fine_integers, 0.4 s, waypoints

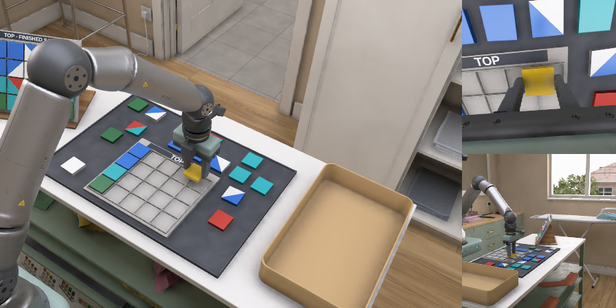R 576 -81 915, 1 0 -100, -1 -100 0, 45. Base. Camera -135 -557 1818, 63 33 -70, 53 -85 7
57611,-8088,91455,-31406,164,-87,4517,0,0,0

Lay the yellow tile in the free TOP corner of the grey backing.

56889,-9838,90884,-31428,175,-67,3934,-2,15,0
